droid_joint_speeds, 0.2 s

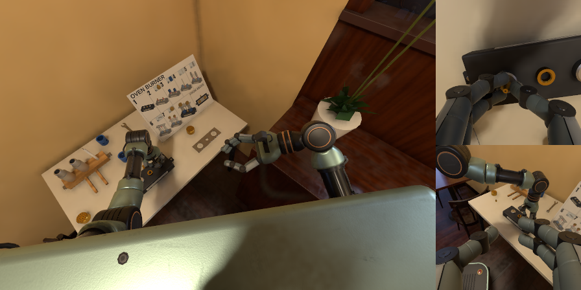R joints -14 21 136 78 -84 29, 333 -73 401, 11 88 -46, 99 -7 11, 24, tips 0 -21 145, 12 20 146, -12 20 146. L joints 16 0 66 0 -82 -63, 493 235 69, 0 0 -100, -45 89 0, 1, tips 0 10 145, 12 -7 146, -12 -9 146. Torso joints 930. Base. Head -8 61. Camera 117 -11 874, 48 -7 -88, -15 -99 0

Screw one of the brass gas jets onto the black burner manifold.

[0.00, 0.00, 0.00, 0.00, 0.00, 0.00, 0.81, 0.000, 0.000, 0.000, 0.000, 0.000, 0.000, 0.000, 0.000, 0.000, 0.03, 0.00, -0.04, 0.00, 0.01, -2.17, 1.00, 0.000, 0.000, 0.000, 0.000, 0.000, 0.000, 0.000, 0.000, 0.000, 0.000, 0.000, 0.000, 0.00, 0.00, 0.00]
